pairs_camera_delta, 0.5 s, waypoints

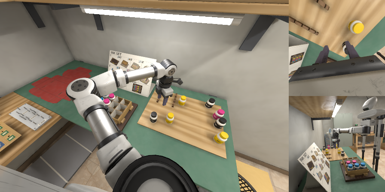R 109 25 642, 0 70 71, 37 66 -65, 54. Base. Head 14 46. Camera 622, 0 -70 -72

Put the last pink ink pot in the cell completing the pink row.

position x=+192 y=+14 z=-12 rotation rx=+0.5 ry=+0.0 rz=+0.0 | base forward=+0 left=+0 turn_left=+0.0
